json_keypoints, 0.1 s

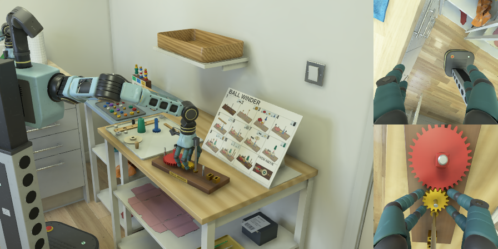R 176 -706 850, 0 0 -100, 98 -20 0, 42, tips 19 -29 131, 19 29 131, -19 29 131, -19 -27 131. L 302 369 1047, 0 0 -100, 0 -100 0, 112, tips 19 66 131, 19 -66 131, -19 -66 131, -19 66 131. Base. Camera -1064 -1344 1620, 81 42 -40, 46 -89 0
{"right": {"points": [175.9, -706.3, 970.1, 145.4, -700.0, 850.2, 205.7, -712.2, 850.0], "thumb": [18.9, -28.6, 130.9], "index": [18.6, 29.2, 131.1], "middle": [-18.6, 28.9, 130.8], "ring": [-18.6, -26.8, 131.2]}, "left": {"points": [301.8, 368.9, 1166.8, 301.7, 303.2, 1046.7, 301.7, 434.9, 1046.9], "thumb": [18.6, 66.1, 131.0], "index": [18.6, -66.1, 131.1], "middle": [-18.6, -66.1, 131.1], "ring": [-18.6, 66.1, 131.0]}, "base": [0.0, 0.0, 0.000]}

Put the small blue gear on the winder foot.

{"right": {"points": [176.5, -704.7, 1002.3, 145.8, -698.4, 882.5, 206.4, -710.6, 882.2], "thumb": [18.8, -28.5, 130.8], "index": [18.6, 28.5, 131.1], "middle": [-18.6, 28.9, 130.6], "ring": [-18.6, -29.9, 131.2]}, "left": {"points": [301.8, 369.1, 1166.7, 301.6, 303.4, 1046.6, 301.6, 435.1, 1046.8]}, "base": [0.0, -0.1, 0.000]}
